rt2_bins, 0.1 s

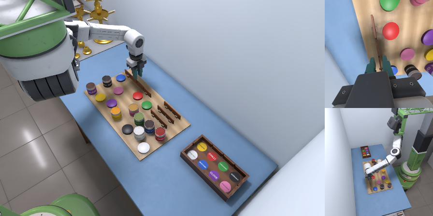R 769 308 93, -1 0 -100, -100 -3 1, 22. Base. Camera 279 -462 935, 42 47 -78, 77 -64 3

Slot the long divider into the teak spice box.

0 128 129 128 128 128 128 194 128 128 128
